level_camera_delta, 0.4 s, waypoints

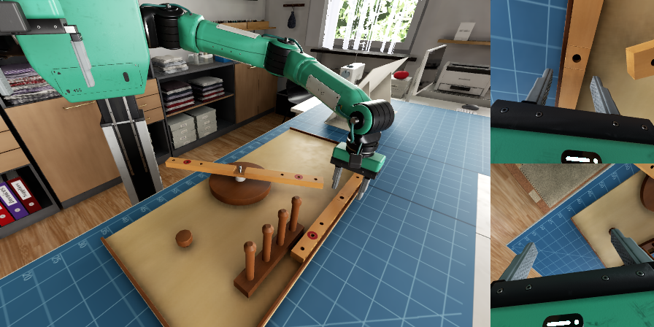R -338 97 402, 0 100 0, 91 0 41, 110. L 278 401 480, 0 100 1, -75 0 66, 56. Base. Camera 440, 0 55 84, 100 0 0

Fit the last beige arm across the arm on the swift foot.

R500500500 L500502501500500500500 B500500500
